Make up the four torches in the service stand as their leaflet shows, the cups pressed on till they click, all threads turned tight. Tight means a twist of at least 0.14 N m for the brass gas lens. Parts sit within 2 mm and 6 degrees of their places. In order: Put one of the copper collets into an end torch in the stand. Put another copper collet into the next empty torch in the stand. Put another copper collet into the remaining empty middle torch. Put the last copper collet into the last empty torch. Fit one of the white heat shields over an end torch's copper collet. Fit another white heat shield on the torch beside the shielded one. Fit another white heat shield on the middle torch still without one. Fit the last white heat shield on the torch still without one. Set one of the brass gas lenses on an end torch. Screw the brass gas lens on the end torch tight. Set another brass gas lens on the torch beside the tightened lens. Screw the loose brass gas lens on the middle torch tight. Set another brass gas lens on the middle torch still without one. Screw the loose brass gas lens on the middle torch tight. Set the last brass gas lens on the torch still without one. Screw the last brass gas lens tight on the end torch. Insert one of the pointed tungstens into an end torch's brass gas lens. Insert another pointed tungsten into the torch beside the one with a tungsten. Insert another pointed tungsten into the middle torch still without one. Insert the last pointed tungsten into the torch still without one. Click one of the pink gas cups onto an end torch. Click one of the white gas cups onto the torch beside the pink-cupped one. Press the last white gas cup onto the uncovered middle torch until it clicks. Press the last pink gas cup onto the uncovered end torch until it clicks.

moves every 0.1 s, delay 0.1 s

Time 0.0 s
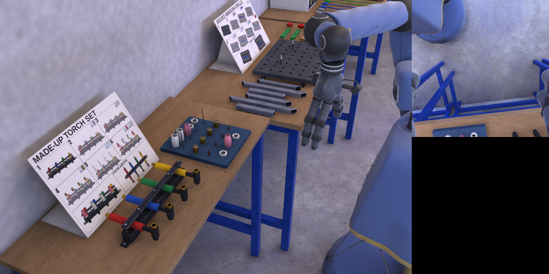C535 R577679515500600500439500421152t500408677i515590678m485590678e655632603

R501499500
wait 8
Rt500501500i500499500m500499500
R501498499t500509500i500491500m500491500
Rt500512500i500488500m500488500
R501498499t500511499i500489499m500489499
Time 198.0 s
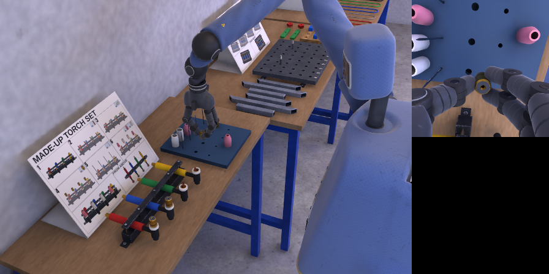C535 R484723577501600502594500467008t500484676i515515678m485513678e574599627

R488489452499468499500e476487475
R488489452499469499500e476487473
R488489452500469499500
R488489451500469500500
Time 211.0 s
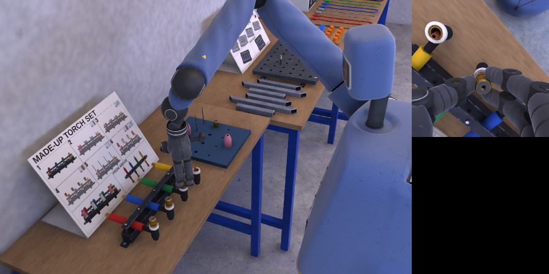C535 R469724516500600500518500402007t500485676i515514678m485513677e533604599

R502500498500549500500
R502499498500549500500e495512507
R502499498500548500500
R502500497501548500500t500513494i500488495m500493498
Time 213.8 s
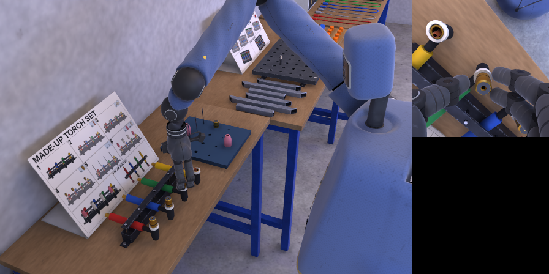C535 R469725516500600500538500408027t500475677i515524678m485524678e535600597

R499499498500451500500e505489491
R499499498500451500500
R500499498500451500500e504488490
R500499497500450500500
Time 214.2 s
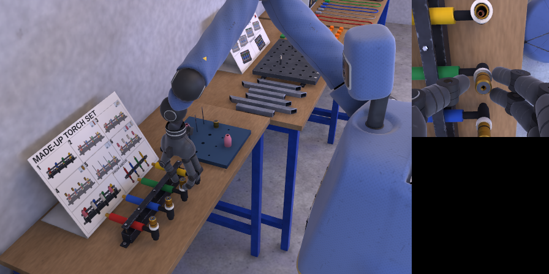C535 R469725516500600500590500456027t500475677i515524678m485524678e537595592

R500498497500449500500e505487488
R500499497500449500500
R501499497500450500500e506488488
R501499497500450500500
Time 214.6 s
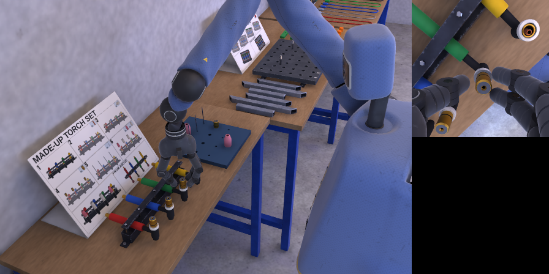C535 R469725515500600500596500529027t500475677i515524678m485524678e539589586

R501498498500449500500e506488488
R501499498500449500500
R502499498500450500500e506488487
R502499498500450500500
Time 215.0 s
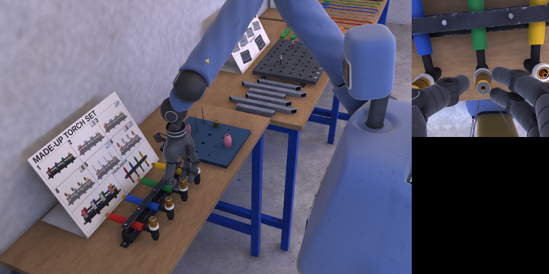C535 R469725515500600500550500587027t500475677i515524678m485524678e542583580

R502499498500449500500e506488486
R502499498500449500500
R502499499500449500500t500502500i500498500m500499500e506489485
R502499500500450500500t500505500i500495500m500496500
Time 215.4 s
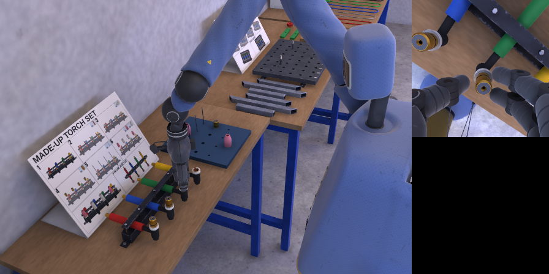C535 R470725514500600500477500597027t500475677i515524678m485524678e545578574

R502498500500450500500t500505500
R501498500500452500500t500505500i500495500m500496500e505491484
R501499499500456499500t500505500i500495500m500496500
R500499499500469500500t500505500i500495500m500496500
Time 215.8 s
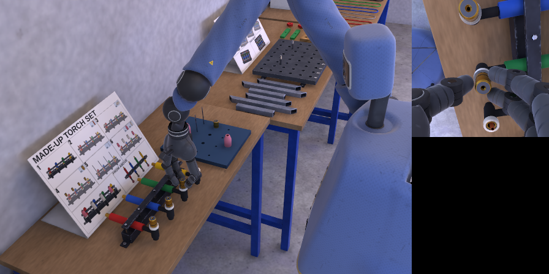C535 R470725515500600500418500558016t500480677i515519678m485520678e548573567

R500499499t500505500i500495500m500496500
R500499500500499500500t500500499i500495500m500501500
R500499499500503500500t500502499i500499500m500499500
R500499499500506500500t500507497i500496498m500496498
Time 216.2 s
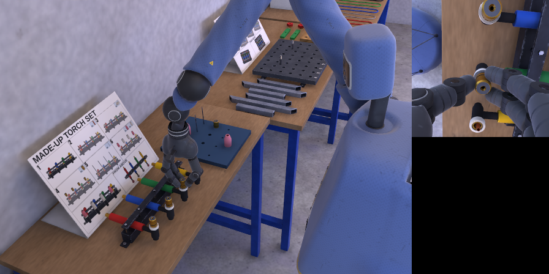C535 R470725515500600500409500542012t500482677i515514679m485518678e549572565

R500499499500510500500t500512496i500494497m500492498
R500499498500521500500t500508497i500496498m500496498e496505505
R499499498500536500500t500508497i500495498m500496499
R499499498500547500500t500510496i500494497m500495498
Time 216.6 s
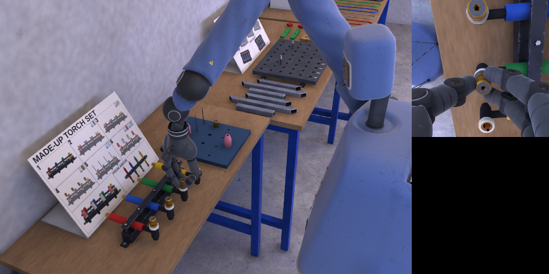C535 R470725515500600500422500562009t500484677i515514678m485516677e548573566

R499499498500551500500t500511496i500493497m500493498e492512517
R499499498501551500500t500513495i500492497
R499499498501551500500t500514494i500491497m500492497
R499499499500551500500e492514517
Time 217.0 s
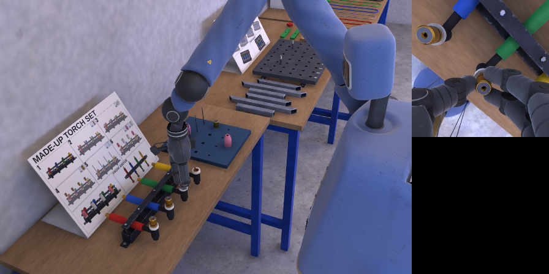C535 R470725514500600500484500599007t500485676i515514678m485516678e545577573

R499499500500551500500
R499499499500551500500
R499499500500551500500e493514515
R500499500500551500500
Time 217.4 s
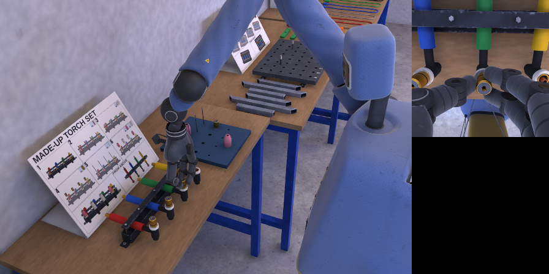C535 R469725515500600499556500583007t500485676i515514678m485515677e542583580

R500499500501551500500
R500499500501550500500e492513513
R501499500500550500500
R501499500500551500500e494514513
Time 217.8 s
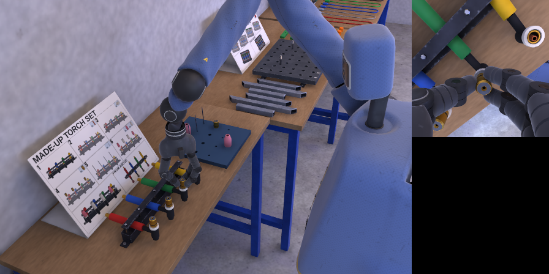C535 R469725515500600500597500522007t500485676i515513678m485515677e540588586

R501499500500551500500
R501499499501551500500e493513511
R501499499500551500500
R502499499500550500500e495513511
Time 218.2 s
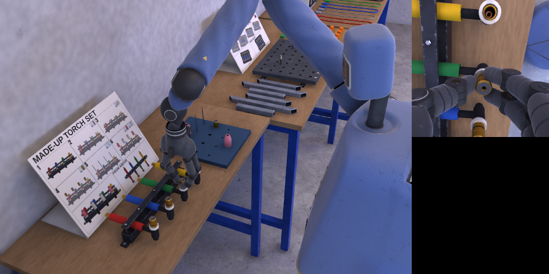C535 R469725516500600500586500449007t500485676i515513678m485515677e537594592

R502499499500549500500
R502499498500548500500e494513508
R502499498500548500500
R502499498500549500500e494513508
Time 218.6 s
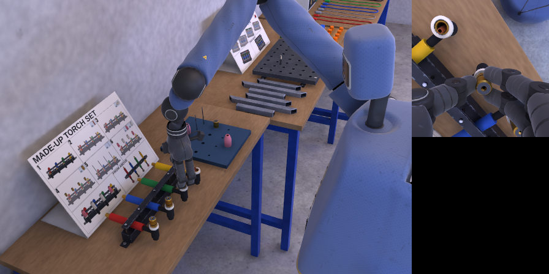C535 R469725516500600500531500405007t500485676i515513678m485515677e535599596

R501499497500549500500
R501499497500548500500
R501499497500548500500e495513507
R501499497500549500500
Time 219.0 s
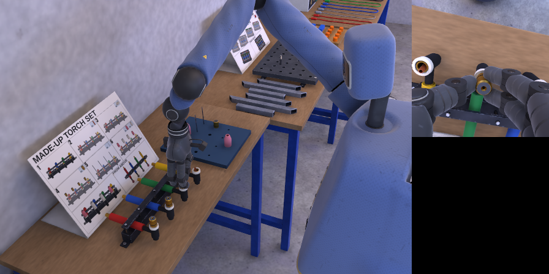C535 R470725516500600500460500408007t500485676i515513678m485515677e533605600

R501499497500549500500e495511506
R500499497500548500500
R500499497500548500500
R500499497500549500500e495512505
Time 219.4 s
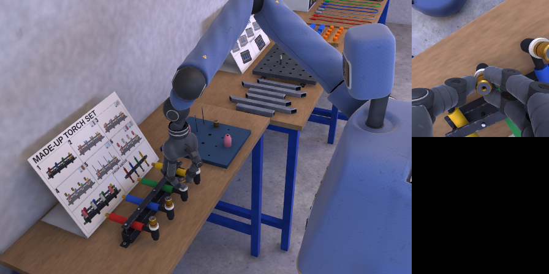C535 R471725516500600500410500457007t500485676i515513678m485515677e531609602

R500499497500544500500
R500499498501527500500
hold
hold
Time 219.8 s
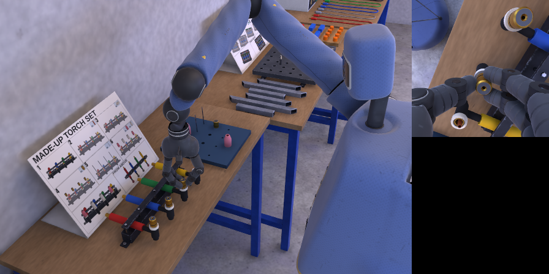C535 R471725515500600500400500507007t500485676i515513678m485515677e529613604

R500499499500500500500t500512495
R500499499500501500500t500506498i500496498m500497499e502496499
R500499499500500500500t500499500i500501500m500501500e504491496
R500499499500486500500t500498500i500502500m500502500e504491496
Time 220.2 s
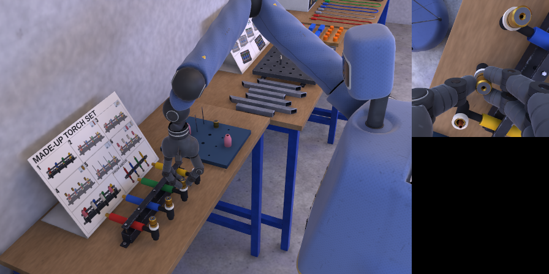C535 R471725515500600500400500508008t500484677i515514678m485515677e529612603

R500499500500469500500t500497500i500503500m500503500
R500499500500458500500t500497500i500503500m500504500e504491496
R500499500500453500500t500493500i500508500m500508500
R499499500500452500500i500509500e505490495
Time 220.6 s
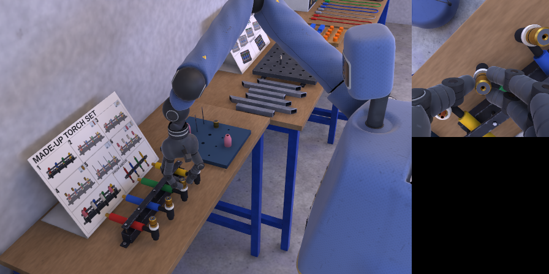C535 R471725516500600500408500462015t500481677i515517678m485519677e531608602

R499499500500451500500t500495500i500506500m500503501
R499499500500452500500m500501501e505489494
R499499500500452500500
R499498499500451500500
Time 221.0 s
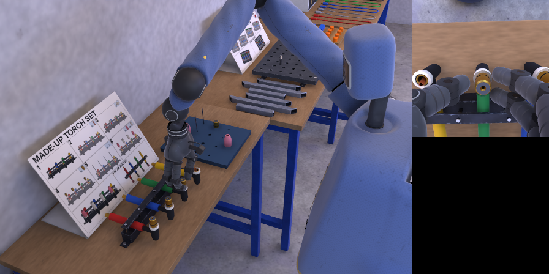C535 R470725516500600500456500410027t500475677i515524678m485524678e533603599

R499499499500451500500e504489492
R498499499500452500500
R499498498500452500500e505488490
R499499498500452500500
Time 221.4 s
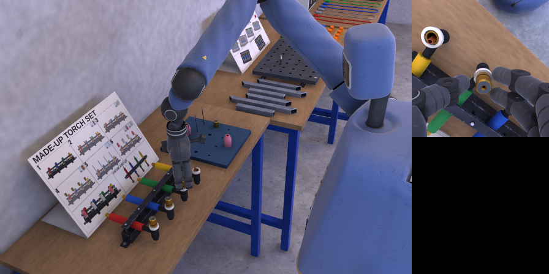C535 R469725516500600500526500403027t500475677i515524678m485524678e535598595

R499499498500451500500
R499499498500450500500e504488489
R499499498500449501500
R500498497500449501500e505487488
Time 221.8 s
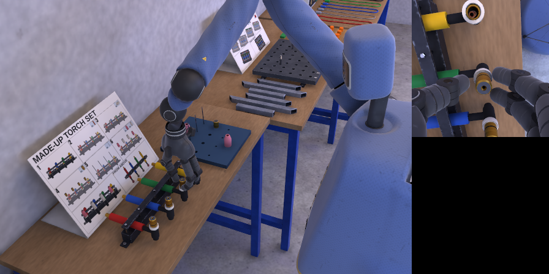C535 R469725516500600500584500446027t500475677i515524678m485524678e537593591

R500499497500449500500
R500499497500449500500e505488486
R500499498500449500500
R501498497500449500500
